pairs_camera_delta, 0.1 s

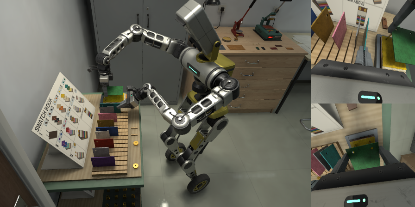R -299 -84 1309, -5 76 65, -9 -65 76, 89. L -212 16 1247, -84 45 29, -9 -65 75, 2. Base. Camera 915, 5 -76 -65

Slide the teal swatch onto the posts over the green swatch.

R: position x=-2 y=+4 z=+4 rotation rx=+0.0 ry=-0.1 rz=+0.1 grip=-14 | L: position x=+3 y=-16 z=-13 rotation rx=+0.0 ry=+0.0 rz=+0.1 grip=-2 | base forward=+0 left=+0 turn_left=+0.0
